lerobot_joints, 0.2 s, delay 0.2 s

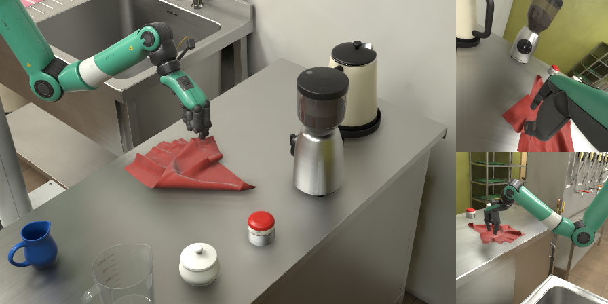R joints -28 16 107 -23 -92 32, 634 226 962, 1 0 -100, 98 -19 1, 18, tips 22 31 153, 23 84 154, 9 54 93. Camera 1729 -768 2027, -55 56 -61, 73 68 -4
{"j1.pos": -28.4, "j2.pos": 16.1, "j3.pos": 107.0, "j4.pos": -22.8, "j5.pos": -92.2, "j6.pos": 32.1, "grip.pos": 15, "thumb_x.pos": 21.7, "thumb_y.pos": 31.4, "thumb_z.pos": 152.6, "index_x.pos": 22.6, "index_y.pos": 84.4, "index_z.pos": 154.5, "middle_x.pos": 8.6, "middle_y.pos": 54.4, "middle_z.pos": 92.6}

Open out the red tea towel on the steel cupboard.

{"j1.pos": -32.2, "j2.pos": 19.8, "j3.pos": 101.2, "j4.pos": -32.2, "j5.pos": -98.4, "j6.pos": 48.5, "grip.pos": 18, "thumb_x.pos": 21.2, "thumb_y.pos": 29.0, "thumb_z.pos": 152.8, "index_x.pos": 21.7, "index_y.pos": 86.7, "index_z.pos": 154.7, "middle_x.pos": 8.6, "middle_y.pos": 54.4, "middle_z.pos": 93.0}
